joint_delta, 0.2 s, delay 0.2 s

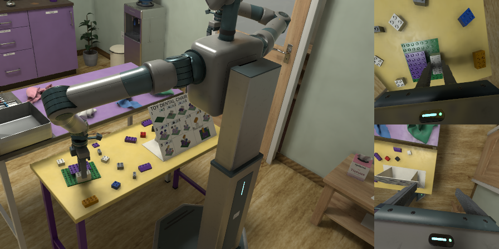R joints 106 76 -90 124 -78 101 -131, 445 -420 466, 0 0 -100, 0 -100 0, 128. L joints 70 75 -121 108 63 -45 -57, 378 502 46, 0 0 -100, -97 23 0, 30. Torso joints 823. Base. Camera -763 1055 1134, 57 -62 -54, -69 -72 9

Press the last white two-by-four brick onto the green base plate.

R500501500501500500500500 L498498500497500502500510 B500500500
